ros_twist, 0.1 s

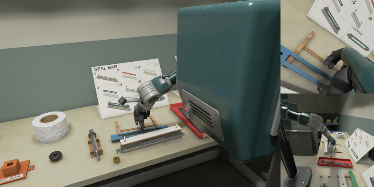R 531 72 57, -1 1 -100, 100 -6 -1, 47, tips 15 16 125, 24 78 125, 6 78 126, -10 40 66, -21 39 60. Camera -214 289 526, 89 -27 -37, -31 -95 -5

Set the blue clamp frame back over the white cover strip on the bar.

twist: {linear: {x: 0.000, y: 0.004, z: -0.054}, angular: {x: 0.00, y: 0.00, z: 0.00}}
gripper: {position: 0.047}
thumb: {thumb_x: 0.000, thumb_y: 0.000, thumb_z: 0.000}
index: {index_x: 0.000, index_y: 0.000, index_z: 0.000}
middle: {middle_x: 0.000, middle_y: 0.000, middle_z: 0.000}
ring: {ring_x: 0.000, ring_y: 0.000, ring_z: 0.000}
little: {little_x: 0.000, little_y: 0.000, little_z: 0.000}
